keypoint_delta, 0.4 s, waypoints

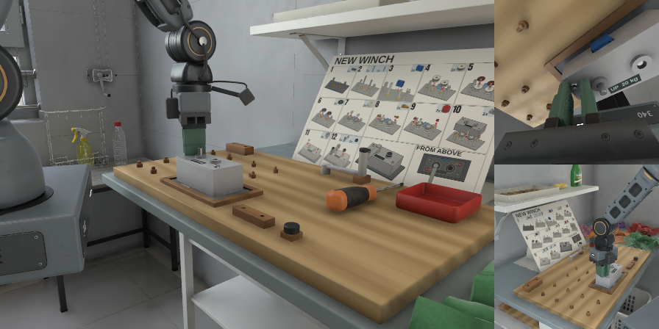R -100 134 685, 0 100 0, 24 0 -97, 14. Camera 219, 0 24 97, 100 0 0

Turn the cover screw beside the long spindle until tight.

R500500499501500486498500514
